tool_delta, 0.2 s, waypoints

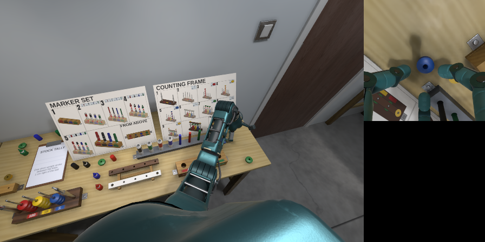R 225 681 445, 0 100 0, -85 0 -53, 45, tips 0 -31 152, 26 15 152, -27 15 152. Base. Head -35 52. Camera 1526, 0 79 62, 100 0 0

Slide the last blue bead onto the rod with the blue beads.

R501501511500500501501t500501500i499500500m500500500 B500500500 E500500
